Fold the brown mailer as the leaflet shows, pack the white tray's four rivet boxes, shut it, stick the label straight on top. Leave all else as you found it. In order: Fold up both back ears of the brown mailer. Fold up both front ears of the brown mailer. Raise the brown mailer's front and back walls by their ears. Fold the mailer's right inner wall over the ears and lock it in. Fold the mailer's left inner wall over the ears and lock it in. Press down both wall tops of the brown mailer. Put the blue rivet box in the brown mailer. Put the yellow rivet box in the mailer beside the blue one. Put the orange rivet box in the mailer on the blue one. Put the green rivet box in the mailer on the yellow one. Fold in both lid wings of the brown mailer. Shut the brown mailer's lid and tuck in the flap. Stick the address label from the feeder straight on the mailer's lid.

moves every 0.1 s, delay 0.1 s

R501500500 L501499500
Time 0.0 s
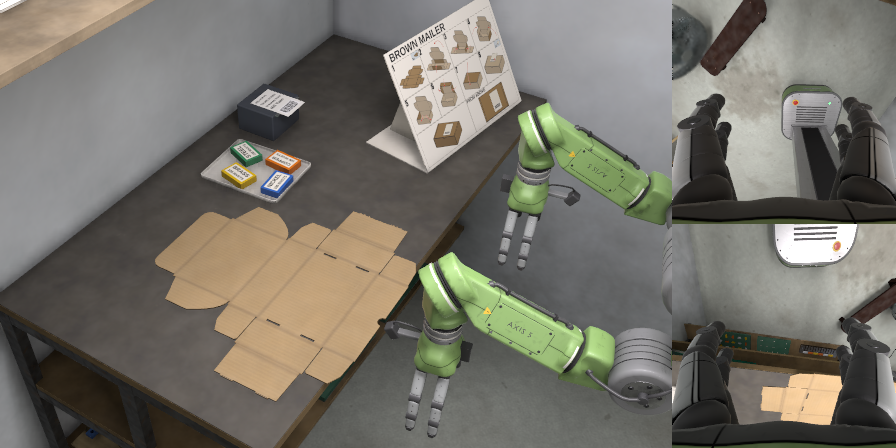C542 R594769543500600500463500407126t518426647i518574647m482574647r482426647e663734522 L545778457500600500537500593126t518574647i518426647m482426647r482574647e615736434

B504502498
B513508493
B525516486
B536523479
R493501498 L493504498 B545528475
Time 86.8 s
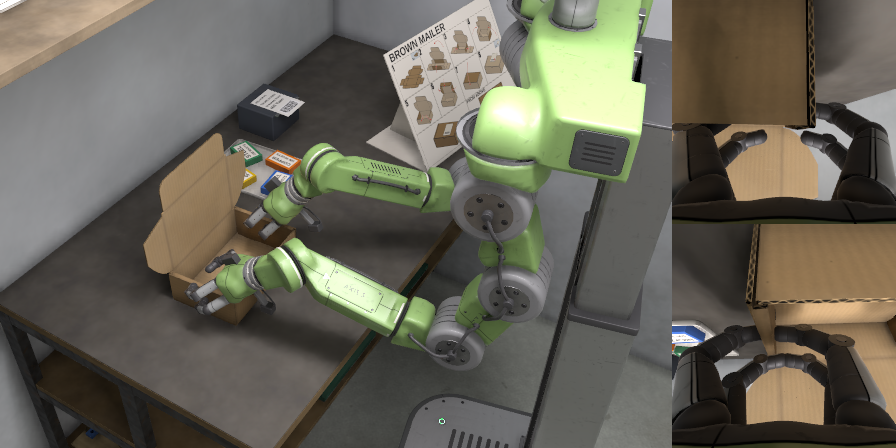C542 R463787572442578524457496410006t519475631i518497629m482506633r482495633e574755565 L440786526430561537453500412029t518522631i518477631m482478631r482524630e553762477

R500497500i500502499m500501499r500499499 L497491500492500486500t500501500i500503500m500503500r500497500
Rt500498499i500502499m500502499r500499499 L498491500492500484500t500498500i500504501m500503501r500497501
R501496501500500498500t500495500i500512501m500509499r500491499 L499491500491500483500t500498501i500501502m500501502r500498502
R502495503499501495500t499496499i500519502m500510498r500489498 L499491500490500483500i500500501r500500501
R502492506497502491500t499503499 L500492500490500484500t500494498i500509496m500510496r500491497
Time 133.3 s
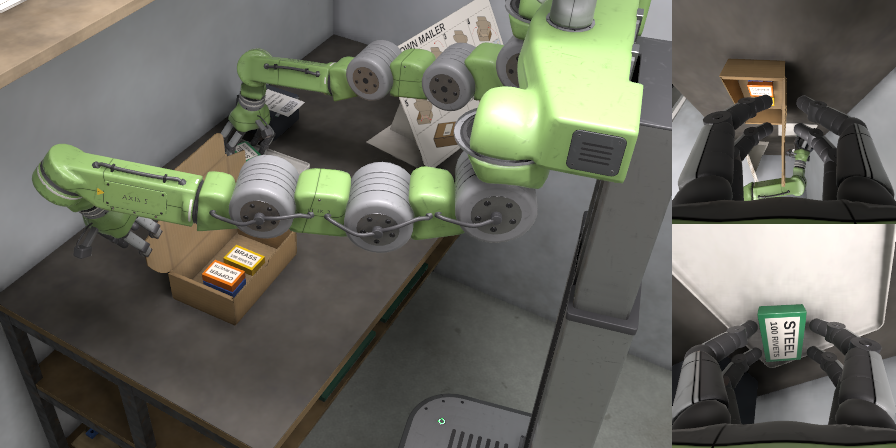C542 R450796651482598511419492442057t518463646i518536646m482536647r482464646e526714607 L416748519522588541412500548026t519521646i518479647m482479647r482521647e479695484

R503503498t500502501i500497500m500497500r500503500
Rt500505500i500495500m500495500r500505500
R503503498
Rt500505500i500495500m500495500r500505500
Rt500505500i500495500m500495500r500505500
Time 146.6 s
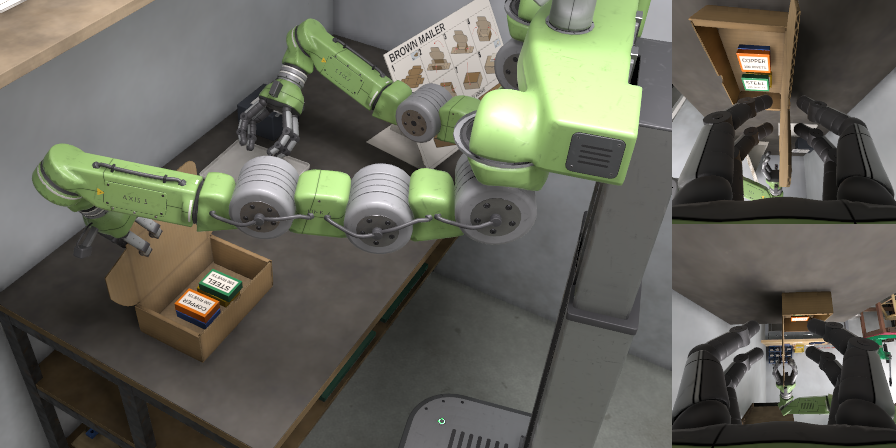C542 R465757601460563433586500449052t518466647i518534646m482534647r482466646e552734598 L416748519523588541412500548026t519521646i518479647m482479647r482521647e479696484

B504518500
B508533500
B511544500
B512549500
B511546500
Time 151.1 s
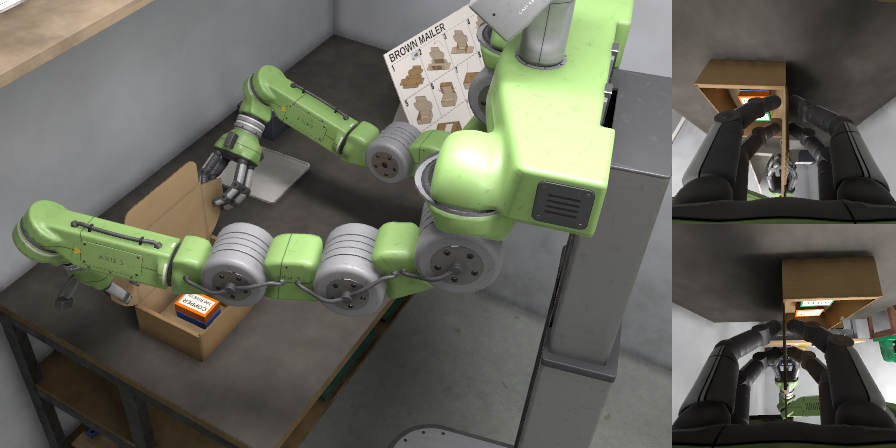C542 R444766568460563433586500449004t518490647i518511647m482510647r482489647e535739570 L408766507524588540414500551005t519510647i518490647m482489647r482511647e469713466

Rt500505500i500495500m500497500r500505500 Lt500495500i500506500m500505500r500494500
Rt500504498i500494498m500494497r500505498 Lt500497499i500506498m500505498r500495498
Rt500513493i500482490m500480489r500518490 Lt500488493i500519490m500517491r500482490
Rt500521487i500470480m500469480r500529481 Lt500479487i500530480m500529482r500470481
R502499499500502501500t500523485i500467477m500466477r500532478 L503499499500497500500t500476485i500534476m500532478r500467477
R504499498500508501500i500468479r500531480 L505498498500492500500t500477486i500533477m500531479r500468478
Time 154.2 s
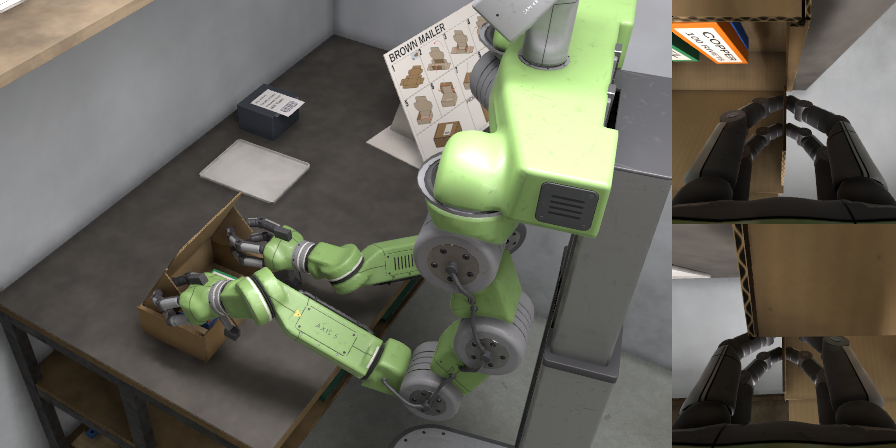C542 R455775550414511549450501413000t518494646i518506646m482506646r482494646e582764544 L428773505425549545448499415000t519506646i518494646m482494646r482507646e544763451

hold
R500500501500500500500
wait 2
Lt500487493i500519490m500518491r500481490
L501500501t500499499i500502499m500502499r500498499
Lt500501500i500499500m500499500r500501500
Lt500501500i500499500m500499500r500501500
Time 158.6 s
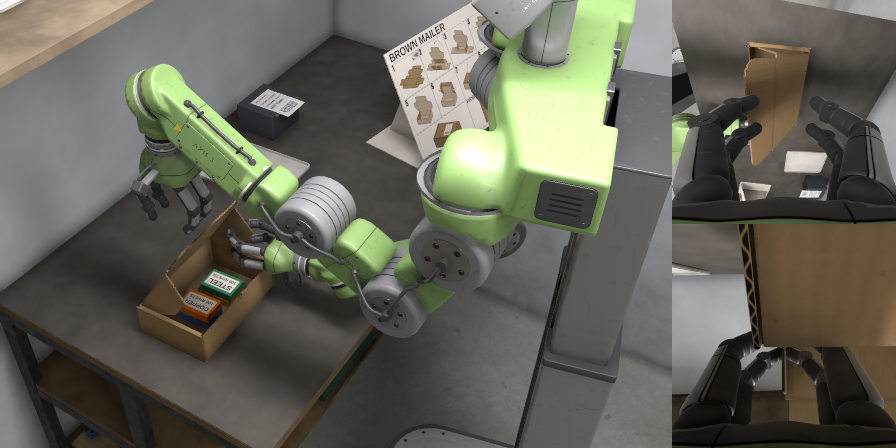C542 R455775550414509550450501413000t518494646i518506646m482507646r482494646e582764544 L436735522500600501413500549055t519536647i518465646m482465646r482536647e496700483

Re499501500 L506518517499501500500e501511510
L503509506
hold
hold
L501500500
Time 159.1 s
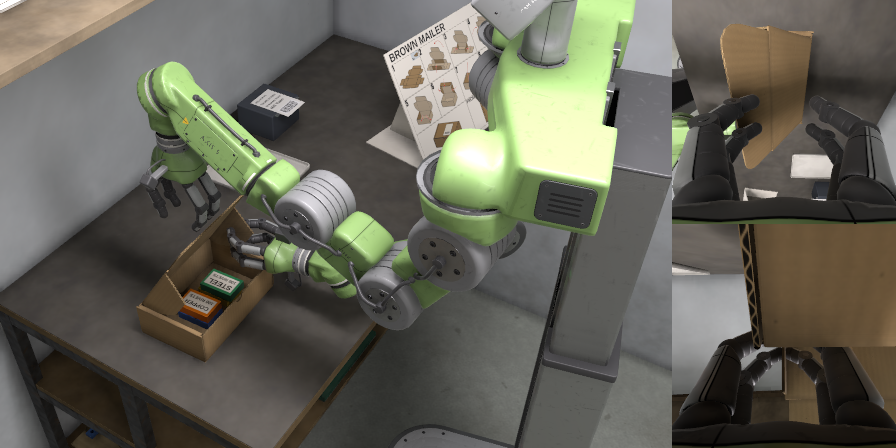C542 R455775550414509550450501413000t518494646i518506646m482507646r482494646e582765544 L437739527500600499413500550055t519536647i518465646m482465646r482536647e497703485

L502500499
L509504495
L518509490
L520515488
L518519489m500499501e515516489
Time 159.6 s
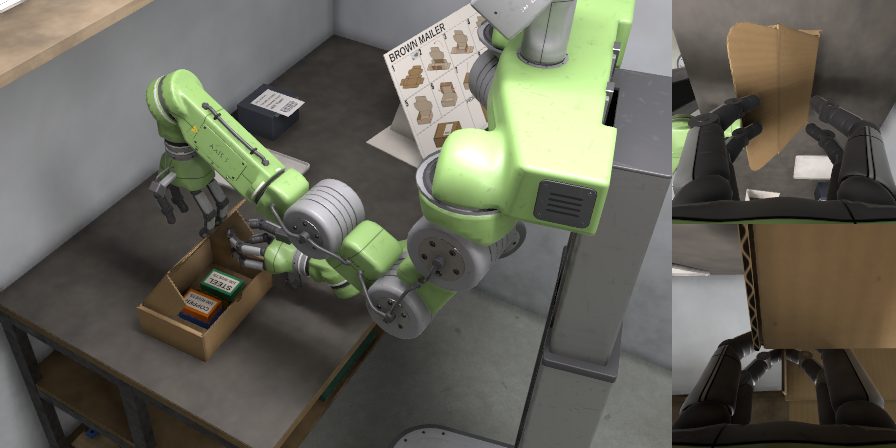C542 R455776550414509550450501413000t518494646i518506646m482507646r482494645e582765545 L443743524499600500413499550054t519536647i518466646m482466646r482536647e502707482

Rt501523486i500469480r500529482 L512524493e512516492
L506529496i500497501m500496501e507517495
Re498498499 L499530500i500497501e500518499
L493529503m500496501e496515503
L493522503498500497500i500497501e489506506
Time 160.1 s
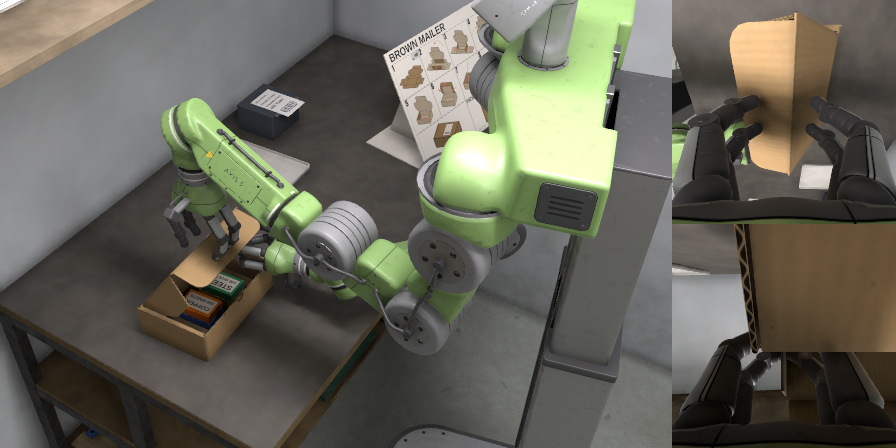C542 R455775550414508550450501413000t519494646i518506646m482506646r482494645e582765544 L444756523500600500413500550055t519536647i518465646m482464647r482536647e505714480

L496515502496500493500
L498506501497500495500m500501500
Li500501501
L501501499500500500500i500502500
Lm500502500
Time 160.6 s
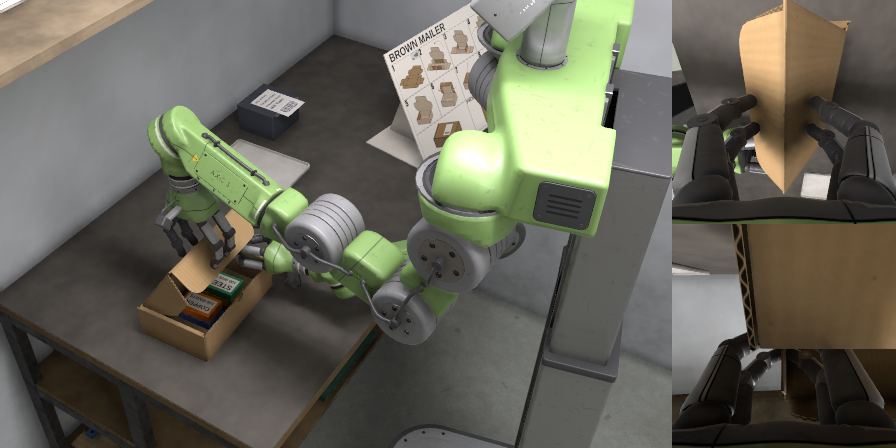C542 R455775550414509550450501413000t519494646i518506646m482506646r482494646e582765544 L443760523507600495414509550058t519536647i518462647m482463647r482536647e501712482

Li500503500m500502500
Lt500497500i500501500m500501500r500497500
L500501499501500502500t500495500m500500499r500495500
L500501499502500504500t500495500m500500499r500495500
L500502499502500504500t500499500m500501500r500499500
L500502499502500504500t500494498i500511498m500511499r500492498
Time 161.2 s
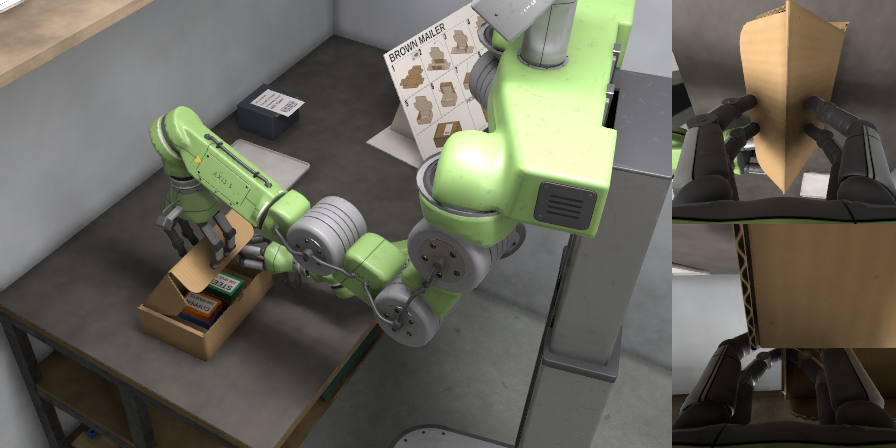C542 R455775550414509550450501413000t519494646i518506646m482506646r482494646e582765544 L443760523504600497413505550054t519532647i518462647m482462646r482533647e502715481

L500501499502500503500i500512498
L500501500
Li500506499m500506499
Lr500494499
hold
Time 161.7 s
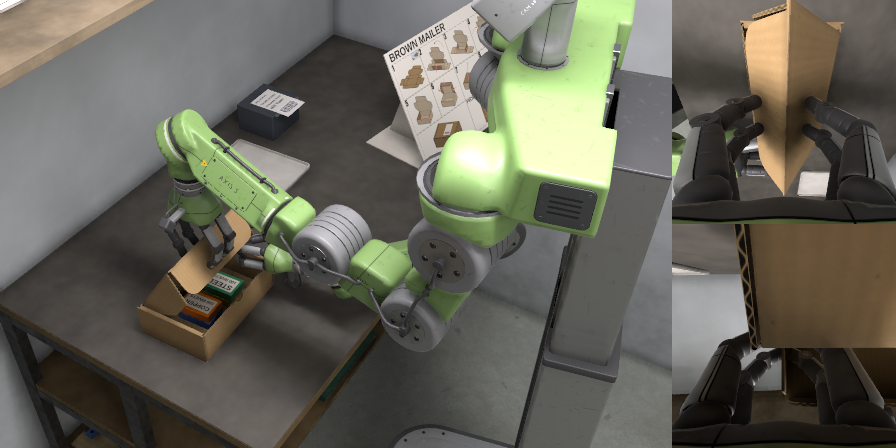C542 R455775550414509550450501413000t519494646i518506646m482506646r482494646e582765544 L443760523501600499413502550046t519530646i518468646m482468646r482530646e503717481

hold
Rt500513493i500482491m500481490r500518491
Rt500501499i500498499m500498499r500502499
Rt500499500i500501500m500501500r500499500
Rt500499500i500501500m500501500r500499500
Rt500499500i500502500m500501500r500499500
Rt500498500i500502500m500502500r500498500
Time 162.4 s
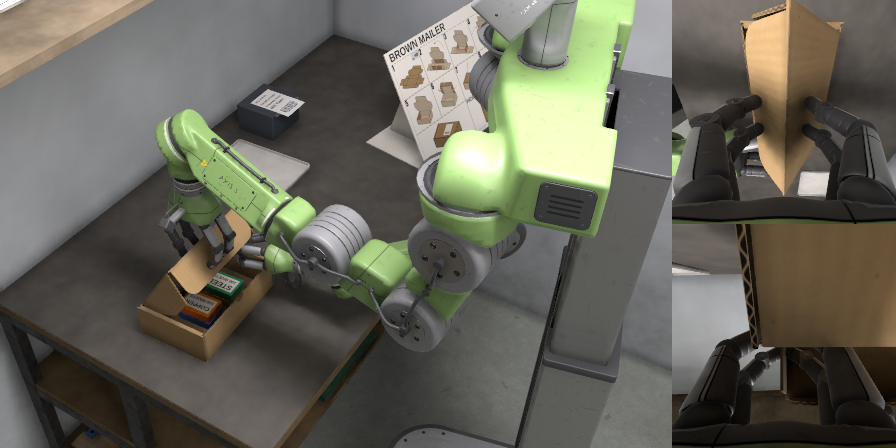C542 R455775550414509550450501413001t519490647i518508646m482509647r482491646e582765544 L443760523501600499413502550046t519529646i518468646m482468646r482530646e503717481

Rt500493500i500508500m500508500r500492500
Rt500492500r500491500
Rr500494500
Rt500498500i500503501
R504499498
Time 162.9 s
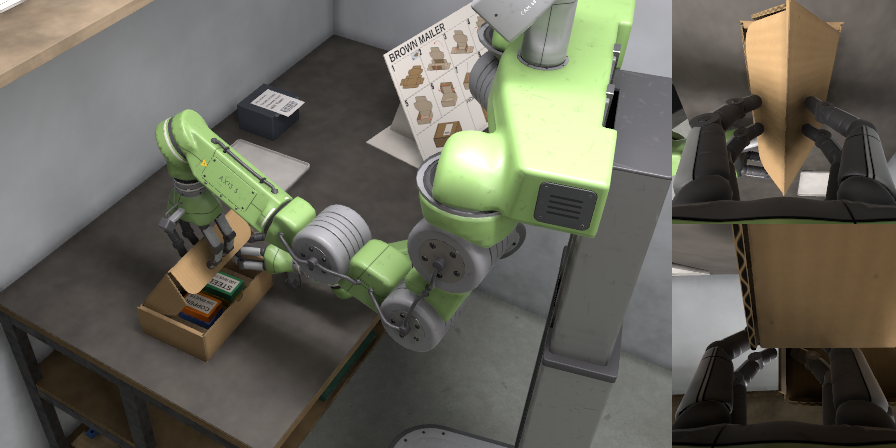C542 R455775550414509550450501413017t519482647i518515646m482516646r482483646e582765544 L443760523501600499413502550046t519529646i518468646m482468646r482530646e503717481

R511498494
R520498489500499500500
R527497486
R530496488
R529495494500504501500 Lt500497500i500504500
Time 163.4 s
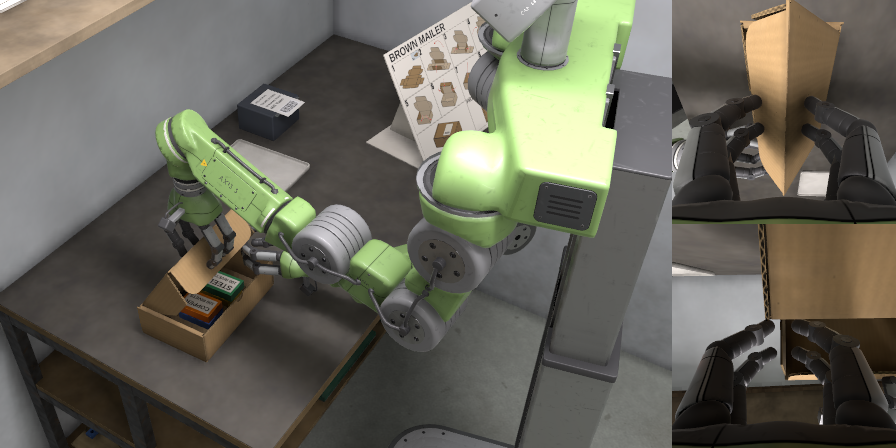C542 R464774545413509549451501413018t519483647i518517647m482517647r482483646e587764547 L443760523501600499413502550046t519529646i518468646m482468646r482530646e503717481

R525496504500509501500
R518496516500513500500
R513495524501516500500
R511494527501518500500
R511496526500517500500 L503502498501500502500
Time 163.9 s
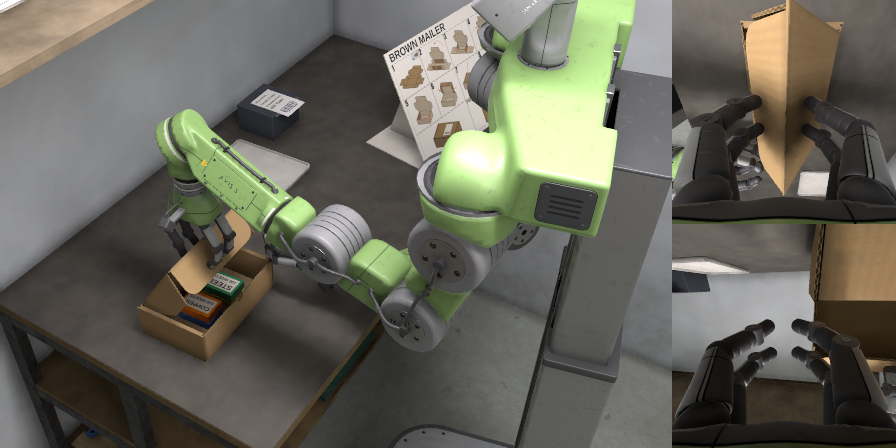C542 R475772552425509565434501425018t519483647i518517647m482517647r482483646e590764550 L443760523501600499413502550046t519529646i518468646m482468646r482530646e503717481

R510496524500516500500 L508506496503499506500
R508496518500512500500 L512509494506499510500
R505497508500506500500 L513512493507500513500
L513514493508500514500
L512515493508500514500
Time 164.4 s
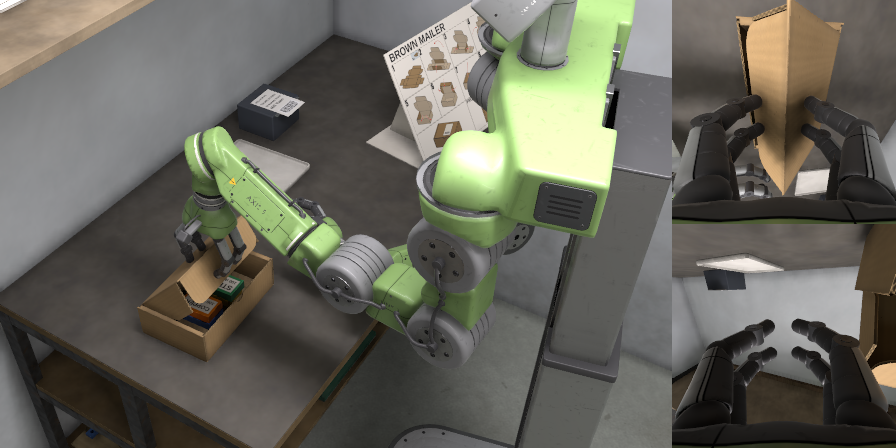C542 R479771561439509579421501439018t519483647i518517647m482517647r482483646e586764547 L447764521485599508414483549046t519529646i518468646m482468646r482529646e512727475

R500500500 L511516493508500514500
L510516494507500514500
L510517495507500514500
L509518495508500514500
L507516495505500509500
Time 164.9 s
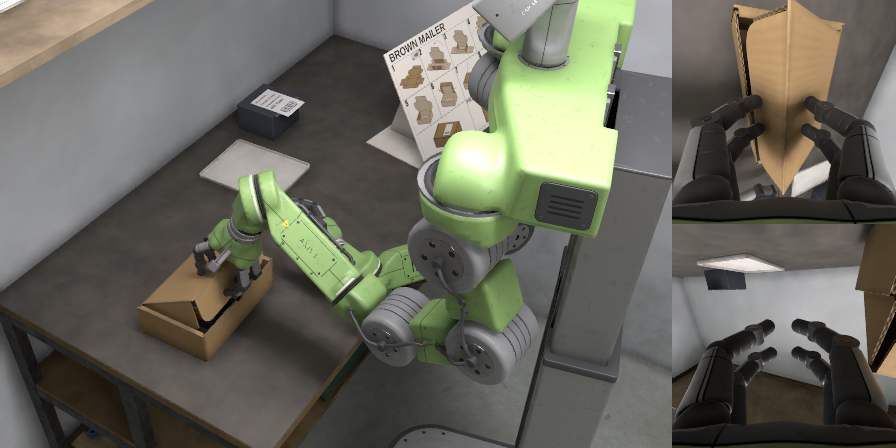C542 R479771562439509579421501439018t519483647i518517647m482517647r482483646e586764547 L451772519461590522422455544046t519529646i518468646m482469646r482529646e530744463

L506513496499500499500
L505511497495500491500
L504508498493500487500t500494499i500506499m500505500r500492499
L503507499492500486500t500494499i500506499m500506500
L502506499492500486500r500493499
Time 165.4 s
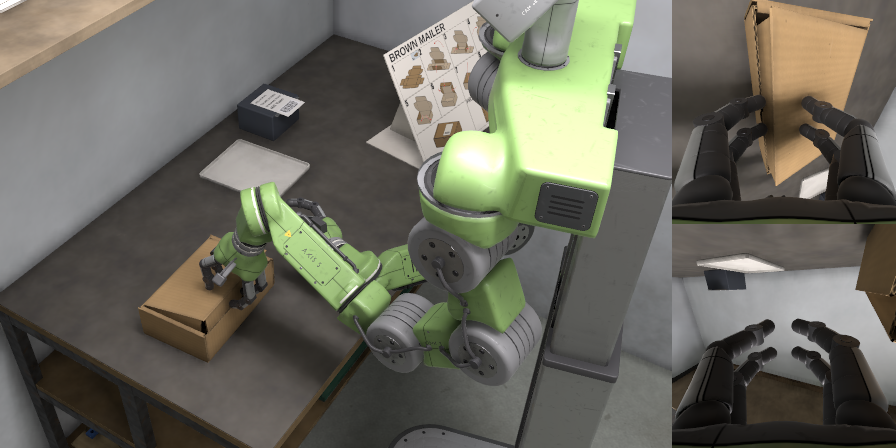C542 R479771561439509579421501439018t519483647i518517647m482517647r482483646e586764547 L454778517469593517419464546037t519525646i518473646m482473645r482526646e532746461

L502507498493500487500t500497500i500506500m500506500r500492499
L502509498494500489500t500505501i500498501m500497501r500503501
L502509499496500493500r500505502
L502505500498500497500t500505501i500495501r500507502
L501499500500500500500i500497501r500506502
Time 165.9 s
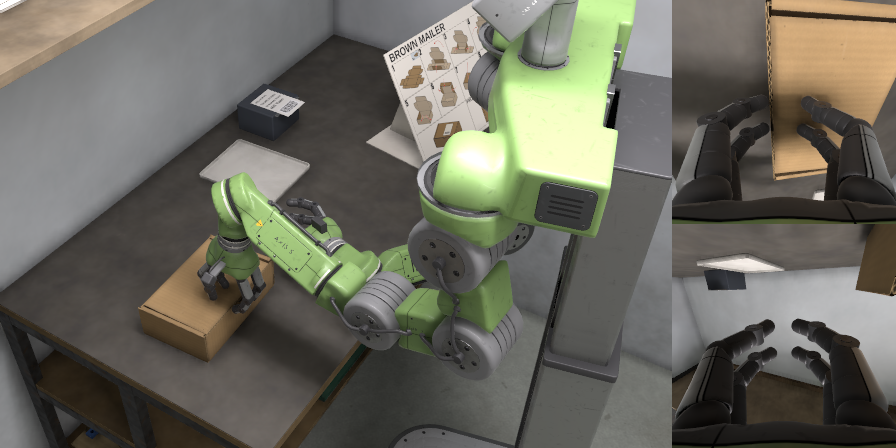C542 R479771561439509579421501439018t519483647i518517647m482517647r482483646e586764547 L455782517487599507414485549037t519527646i518474646m482474646r482524646e523740467

Lr500506502
L500500500
Li500501500r500505501
Li500501500
hold
L499501500
R501499499 L498502501
L499499501500500499500
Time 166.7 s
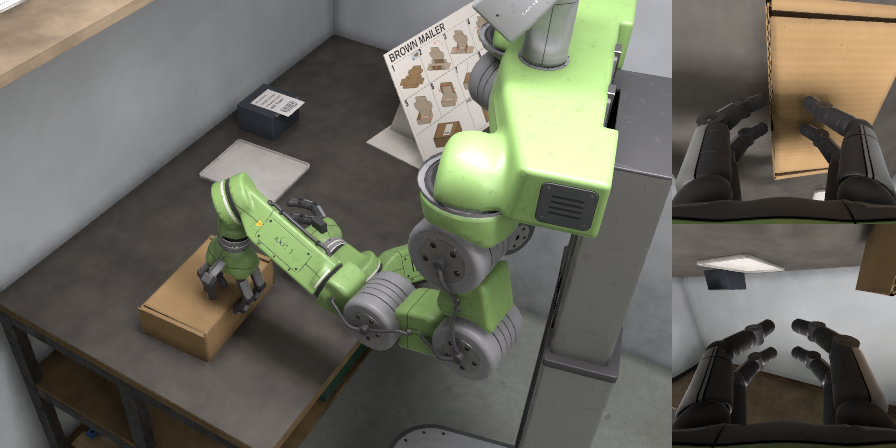C542 R479771561439509579421501439018t519483647i518517647m482517647r482483646e586764547 L454782517487599507414485549039t519528646i518473647m482473646r482528646e522740468

L500492501
L500484501
L500478500r500498499
L501482499r500497499
Lr500497499
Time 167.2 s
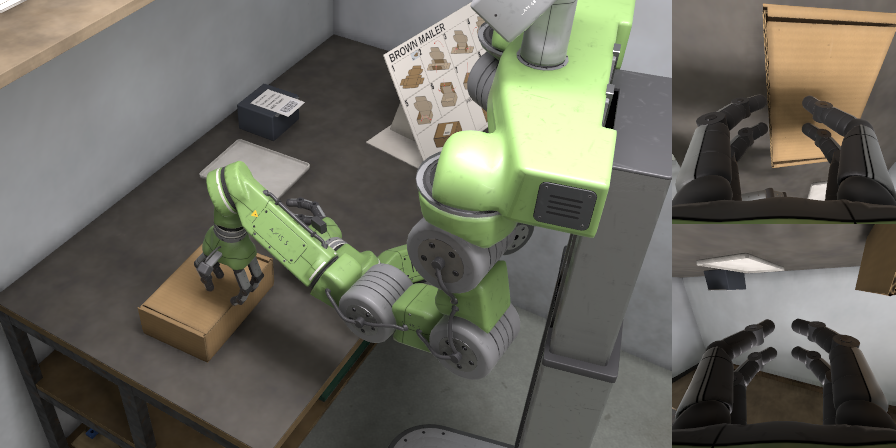C542 R479771561439509579421501439018t519483647i518517647m482517647r482483646e586764547 L454775517488599507414486549039t519528646i518473647m482473646r482530647e521736469

L501498500r500498500
hold
hold
hold
hold
L500500500
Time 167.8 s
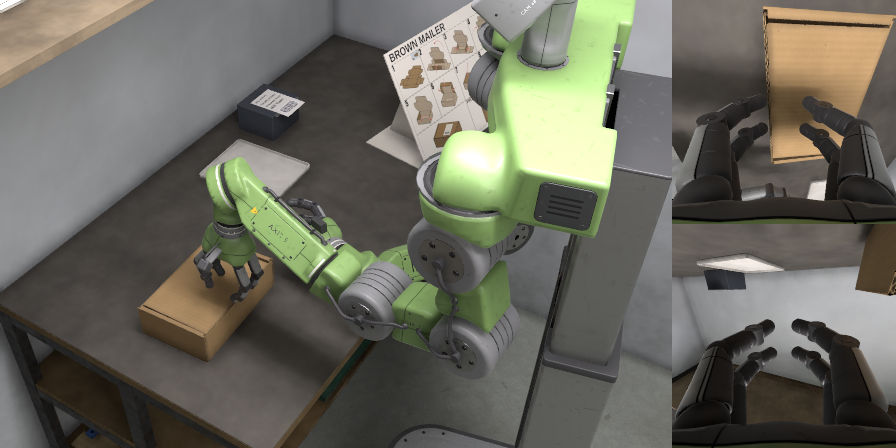C542 R479771561439509579421501439018t519483647i518517647m482517647r482483646e586764547 L454775517488599507414486549039t519528646i518473647m482473646r482528647e521736469

hold
hold
R500500502i500501500m500501500r500499500 L500498500500499500500i500501500r500499500
R494502515499501502500t500497500i500503500m500503500r500497500 L499492501500495498500t500494500i500507500m500505500r500494500
R488504531496502504500 L498485502501490495500t500489500i500512500m500511500r500488500
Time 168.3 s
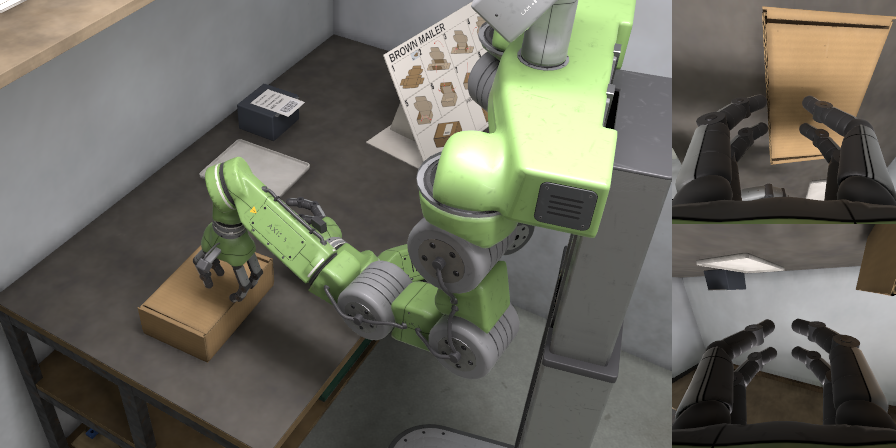C542 R479771562439509579421501439018t519483647i518517647m482517647r482483646e586764547 L454774517488599507413486547038t519528646i518473647m482473646r482527647e521736469

R484503546489503508500t500498500 L495484504502484492500t500488500i500513500m500511500r500488500
R484500555483505513500 L492487506502479490500t500489500i500507500m500511500r500489500
R489495558479507515500 L491489507502477489500t500495500i500506499m500504500r500494499
R494490556477507515500 L491490507502476489500t500497500i500504500m500504500r500496500
R500486554476507516500 L492491506503476489500t500498499i500506498m500504499r500495498
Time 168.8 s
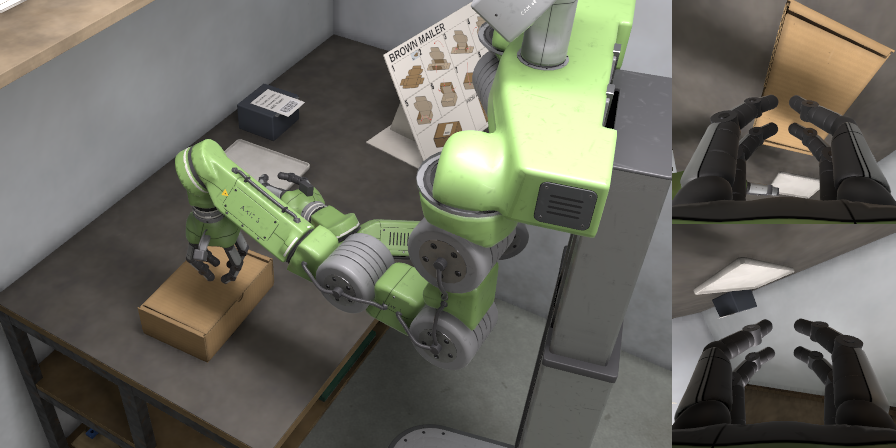C542 R471771592445521581419466453023t519480647i518519647m482520647r482480646e583764543 L450767521504600509401503510010t519513646i518487647m482485646r482513646e510722474

R504485551476508515500 L492492506503476489500t500492497i500513495m500512496r500488495
R507487550476508515500 L492492506503476489500t500499500i500501500m500501500r500499500
R507490549476508514500 L492493505503476489500t500496499i500507498m500506498r500494498e481491502
R508492549476508514500e489497503 L492493505503476489500t500503501i500494502m500497502r500505502e482497502
R510494549476508515500e490499505 L491493505503476489500t500502501r500504502e482498501
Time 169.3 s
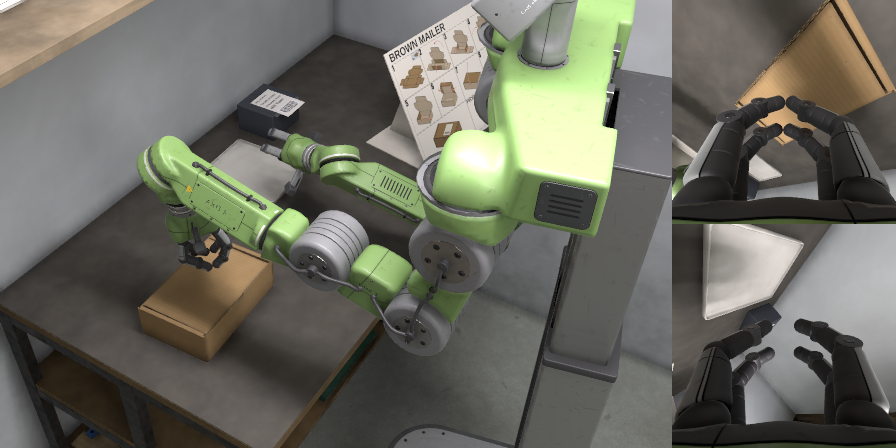C542 R475766620447541575429430488023t519480647i518519647m482520647r482480646e576761544 L445763524519596519409525466000t519509645i518494645m482492645r482507645e500715475

R511495550477509515500 L492493506503476489500t500503501e483499500
R511495553477509515500e486496511 L492492506503476489500e485499499
R513495556478508516500e479493527 L492492506503476489500e486498498
R515494559480508516500 L491492506503476489500m500499500e486499498
R515493558485506514500 L491492507502478489500e488499498
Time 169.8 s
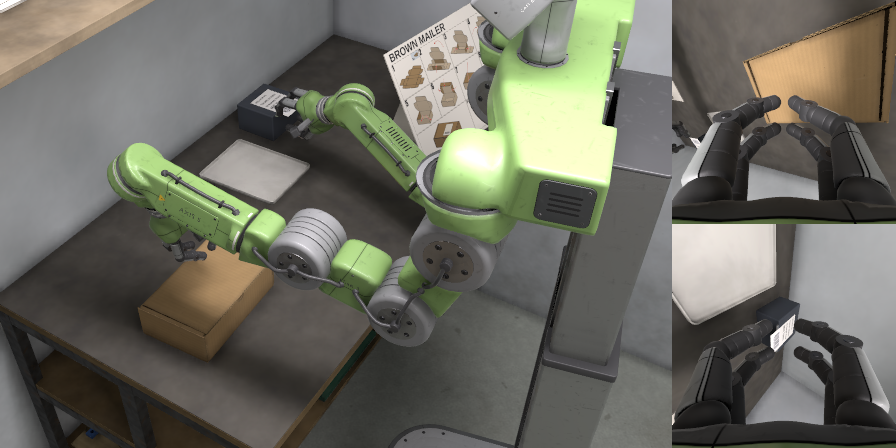C542 R480764646444552564451416526023t519480647i518519647m482520647r482480646e568759553 L441760528527591533436542436007t519512646i518489646m482489646r482511647e494714475

R515494553491504510500 L491491507502480491500e490499499
R513495542496502505500 L490490508502486494500e490496501
R509495530e494491520 L490490508501493497500e488494504
R505496515e497492511 L494493504501497499500e491496504
Le497499501
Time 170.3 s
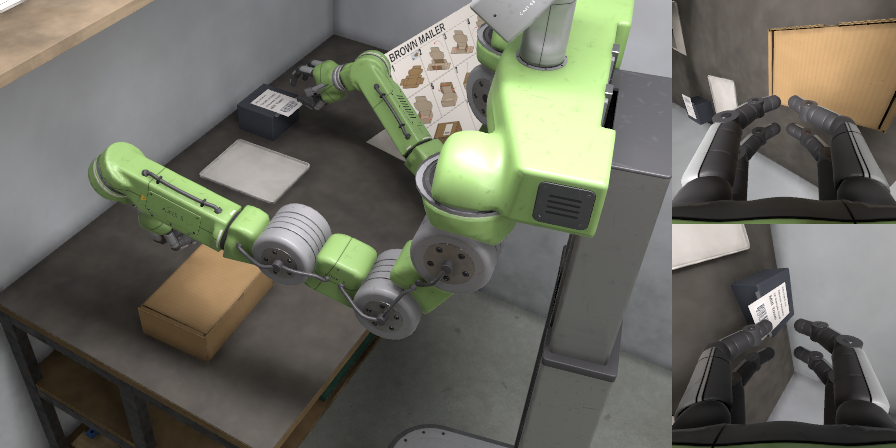C542 R486762670441553561463415538023t519480647i518519647m482520647r482480646e562754570 L435755533528586542461550423007t519512646i518488646m482488646r482511647e488712476

hold
hold
hold
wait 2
R500499498
L501499499
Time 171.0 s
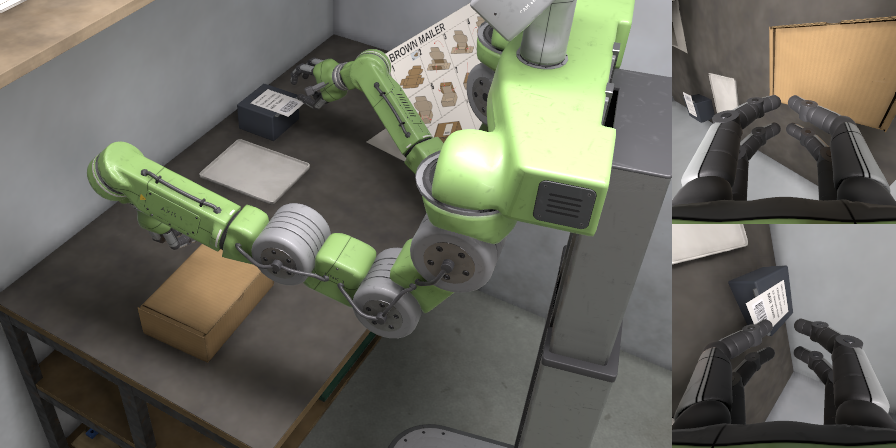C542 R487762670441553561463415538023t519480647i518519647m482520647r482480646e562754569 L435755533528586542461551423007t519512646i518488646m482488646r482511647e488712476

hold
R501499499
hold
R500507501502500502500
R499520503505500506500
R499531505509500509500
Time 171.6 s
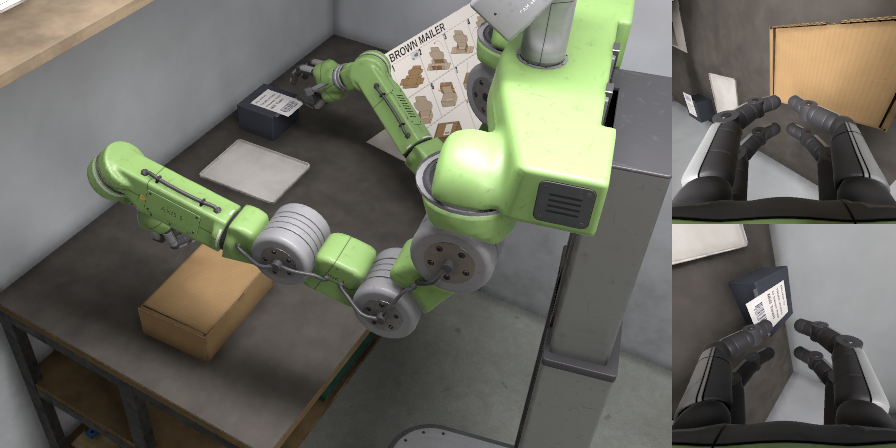C542 R486763670440551562464414537023t519480647i518519647m482520647r482480646e563755569 L435755533528586543461551423007t519512646i518488646m482488646r482511647e488712476

R498537507511500511500
R496536508511500511500
R492530510510501509500
R489521510507501506500
R486509509
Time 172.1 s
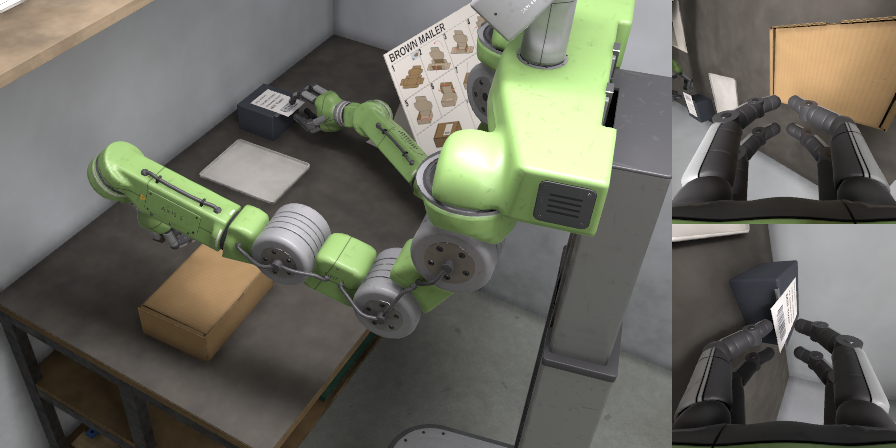C542 R483782675434528569481404520023t519480647i518519647m482520647r482480646e565762566 L435755533528586543461551423007t519512646i518488646m482488646r482511647e488712476

R489501506
hold
R500499499
hold
hold
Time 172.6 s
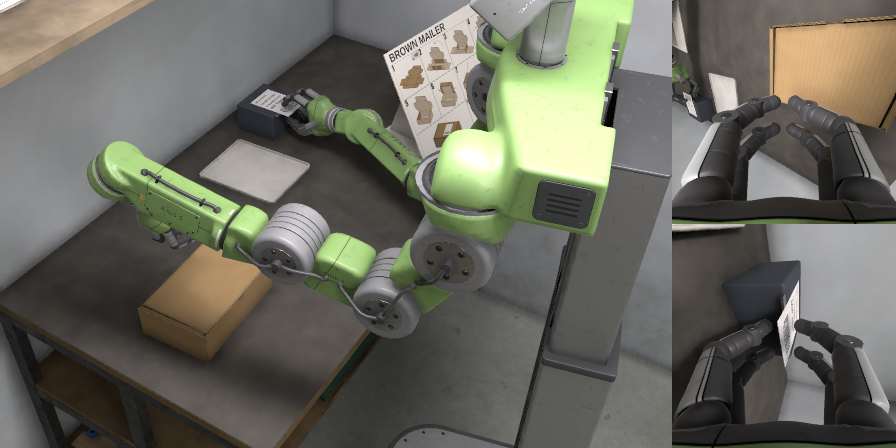C542 R479783678433526570482403519023t519480647i518519647m482520647r482480646e563761569 L435755533528586543461551423007t519512646i518488646m482488646r482511647e488712476

Rt500505500i500494500m500495500r500505500
hold
Rt500505500i500494500m500495500
Rt500505500i500494500m500495500r500505500
Rt500505500i500494500m500495500r500505500
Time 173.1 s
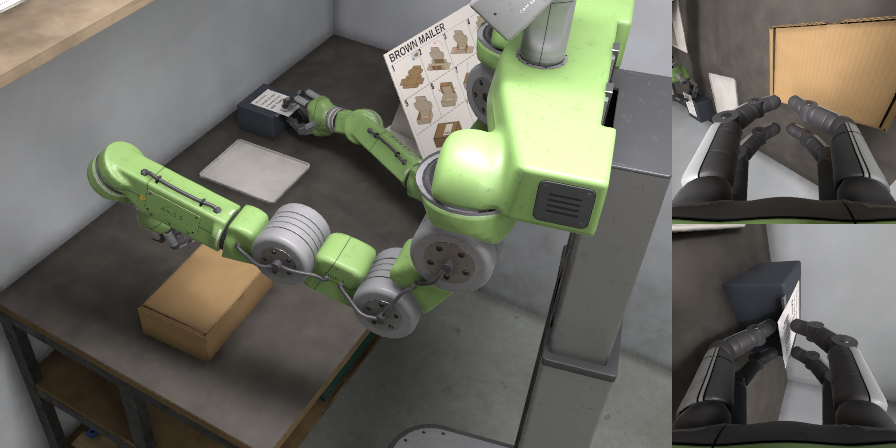C542 R479783678433526570482404519013t519485647i518514647m482515647r482484647e563761569 L435755533528586542461551423007t519512646i518488646m482488646r482511647e488712476

Rt500505500i500494499m500495500r500505500
Rt500505500i500494499m500495500r500505500
Rt500505500i500499500m500495500r500505500
Rt500505500m500495500r500505500
Rt500501499i500498499m500498499r500501499
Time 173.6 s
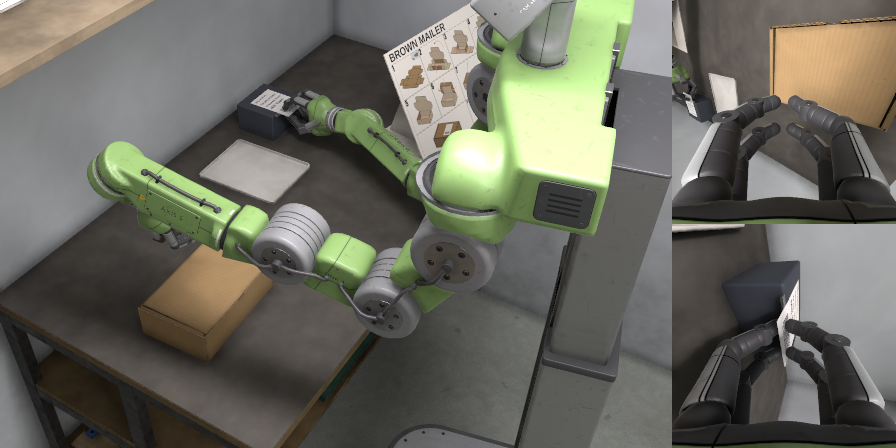C542 R479783678433526570482403519000t519493647i518509647m482509647r482492647e563761569 L435755533528586543461551423007t519512646i518488646m482488646r482511647e488712476

R499494500t500508496i500484493m500486493r500512494
R497486501501500501500t500516490i500472484m500474484r500524485
R495478502503500503500t500523486i500466478m500467478r500532479
R493471504504500505500i500469480m500469480r500530481
R492464505505500506500i500473482m500470481
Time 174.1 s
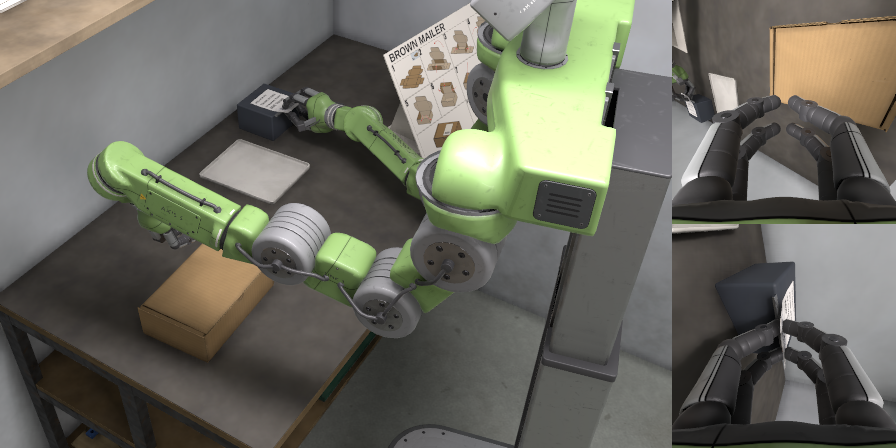C542 R479780678433525570483403518000t519493646i518503645m482505645r482495645e562761569 L435755533528586542461551423007t519512646i518488646m482488646r482511647e488712476

R495462503505501505500m500471481r500529481
R502459497504500504500t500525485
R508461491502500502500
R505469480502500502500
R495486462
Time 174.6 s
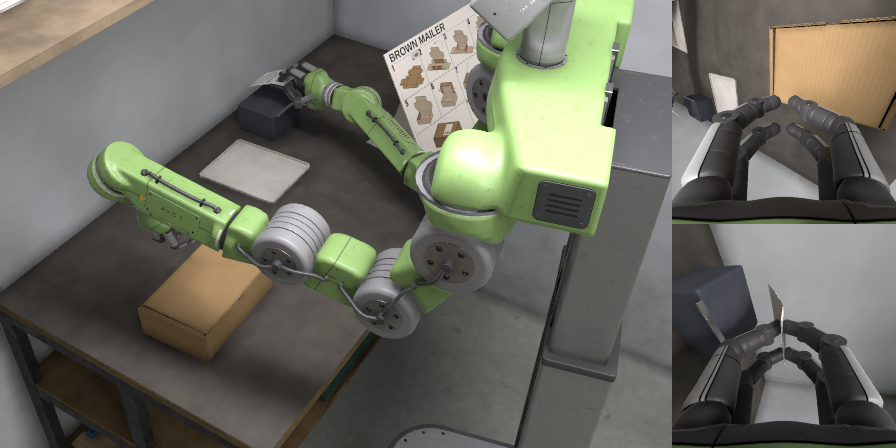C542 R478758678432514572490401510000t519494646i518504645m482505645r482495645e563759567 L435755533528586543461551423007t519512646i518488646m482488646r482511647e488712476

R488498450
R486500445
R487501445501499501500
R488501445502499501500
R488502445
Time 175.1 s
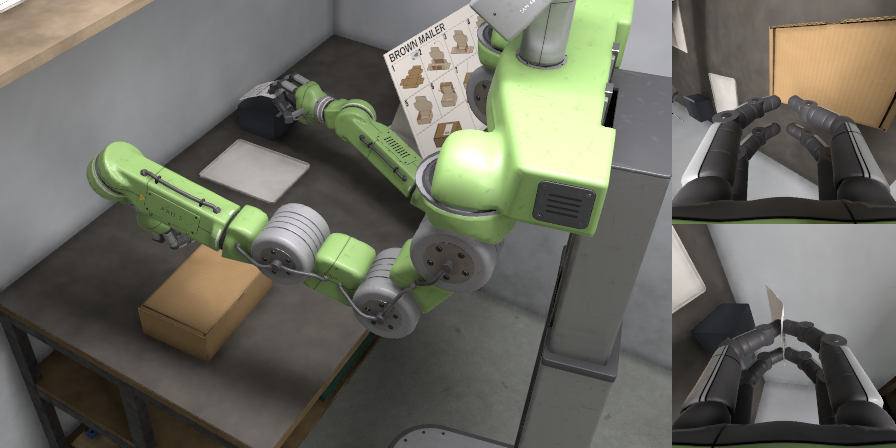C542 R471757651431513571491401509000t519494646i518504645m482505645r482495645e570762551 L435755533528586543461551423007t519512646i518488646m482488646r482511647e488712476

R488503446501499501500
R489504446
R490503445
R491502445501499501500
R493503445
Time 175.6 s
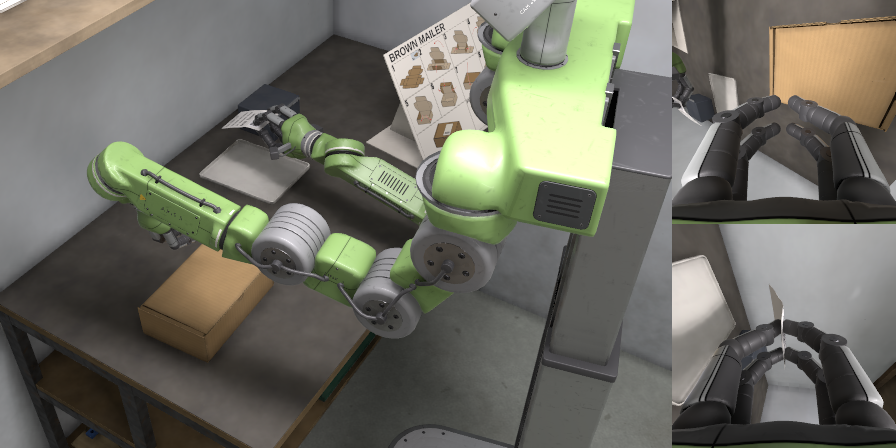C542 R465759624431512571491401508000t519494646i518504645m482505645r482495645e576764544 L435755533528586543461551423007t519512646i518488646m482488646r482511647e488712476

R495504446
R497505446500499500500
R499506445
R501507445500499499500
R503507445
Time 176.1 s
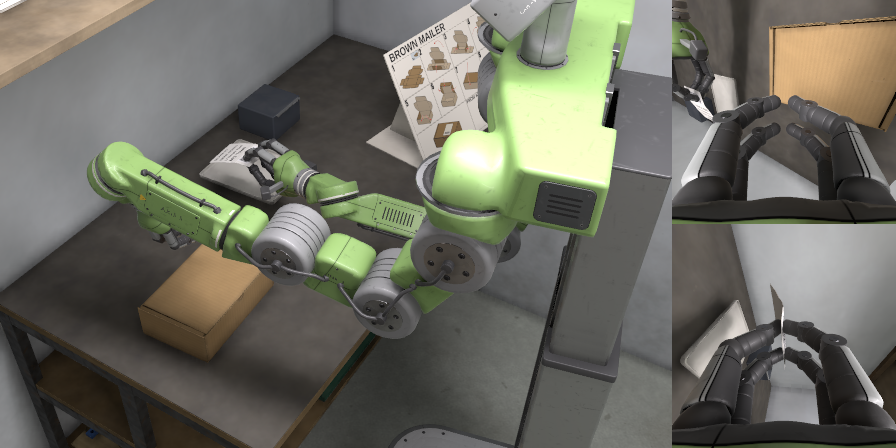C542 R462762591430511570492401507000t519494646i518504645m482505645r482495645e583766543 L435755533528586543461551423007t519512646i518488646m482488646r482511647e488712476

R503507445501499499500
R502507445
R501506445
R498505445
R494504445500499500500
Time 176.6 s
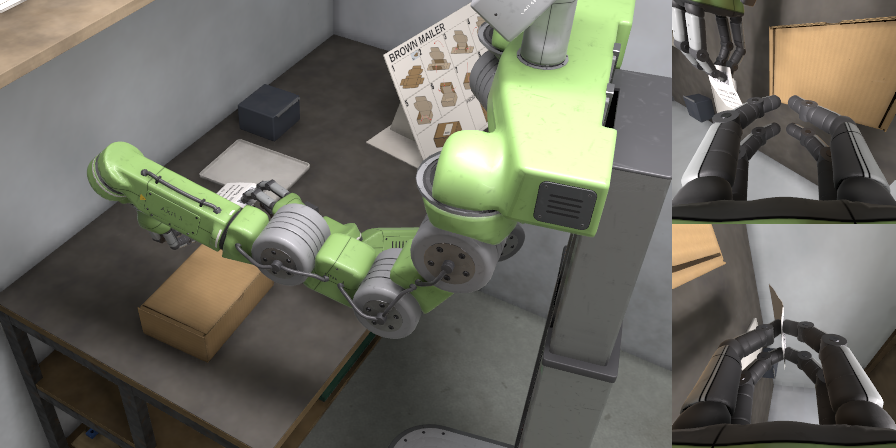C542 R463765562429511570491401506000t519494646i518504645m482505645r482495645e579766543 L435755533528586543461551423007t519512646i518488646m482488646r482511647e488712476

R491502445
R487500445
R485499448
R484498453
R486497461
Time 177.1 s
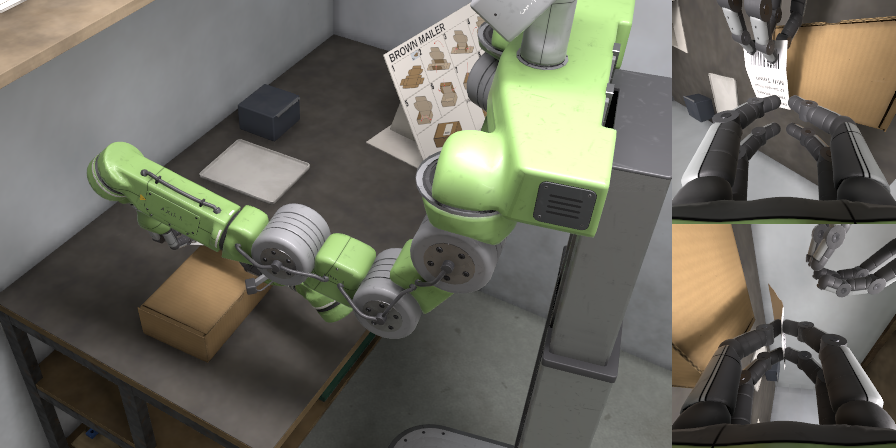C542 R456765533429510569491401505000t519494646i518504645m482505645r482495645e563764532 L435755533528586543461551423007t519512646i518488646m482488646r482511647e488712476

R488497470
R493498481
R498499492
Rt500524485m500471482
R501499501
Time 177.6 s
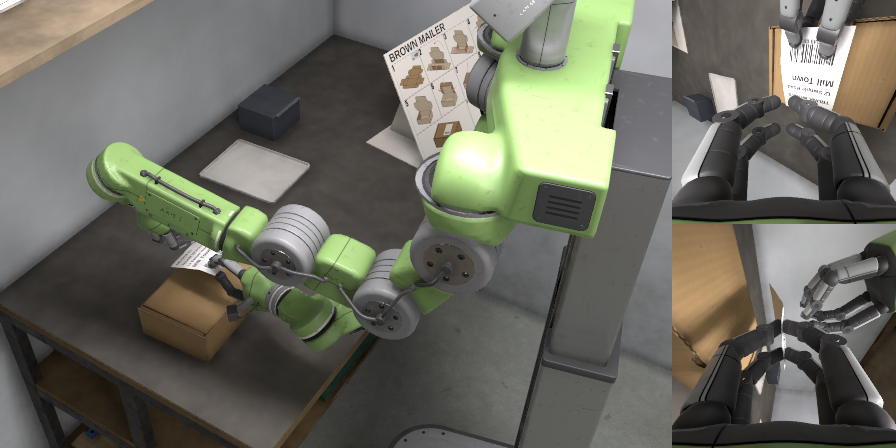C542 R452765521429511569491401506000t519494646i518504645m482505645r482495645e557762526 L435755533528586543461551423007t519512646i518488646m482488646r482511647e488712476

hold
hold
R501500500501500500500
R501500501
R501499502
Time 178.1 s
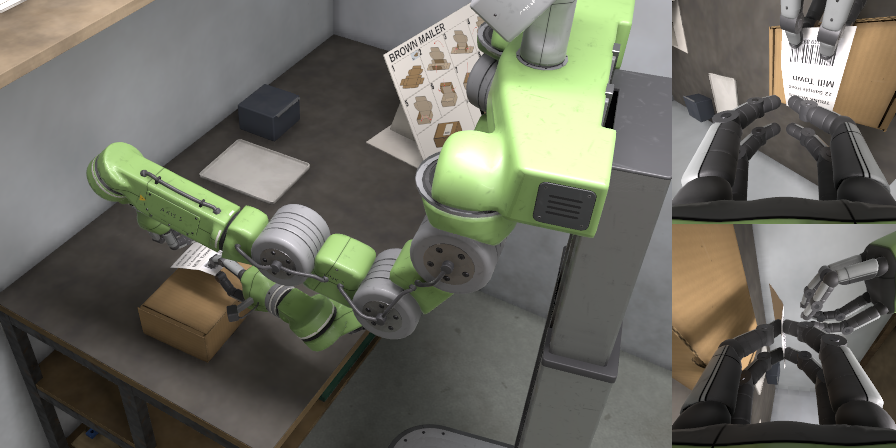C542 R452765521429510569491401505000t519494646i518504645m482505645r482495645e557762526 L435755533528586543461551423007t519512646i518488646m482488646r482511647e488712476

hold
hold
hold
R502500500 L501500500
hold
R501500500e500495500 Le499496501
